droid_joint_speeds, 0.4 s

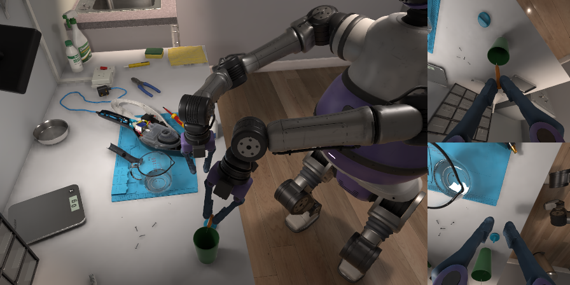R joints 65 24 -52 73 -121 107 159, 591 -209 121, -1 0 -100, -85 53 0, 20. L joints 105 -8 -124 43 -68 59 -105, 690 -21 195, 40 -6 -92, -39 89 -22, 7. Torso joints 134. Camera 934 297 800, -45 -57 -69, -78 62 -1

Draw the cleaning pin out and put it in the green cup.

[0.01, -0.03, -0.01, -0.03, -0.01, 0.00, 0.02, 0.80, -0.01, -0.02, -0.03, -0.06, -0.04, 0.01, -0.11, 1.00, 0.000]
